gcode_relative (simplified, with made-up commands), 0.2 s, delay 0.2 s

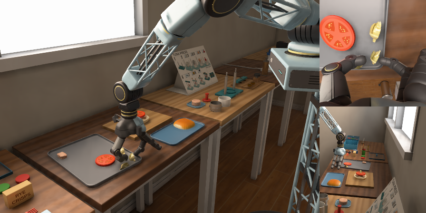R 698 238 17, 0 0 -100, -58 -81 0, 32, tips 0 -29 158, 30 125 157, 0 27 160, -30 122 159. Base. Camera 379 1153 606, 20 -91 -36, -98 -21 0

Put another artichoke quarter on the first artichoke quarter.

G91 G1 X2.5 Y3.6 Z-2.4
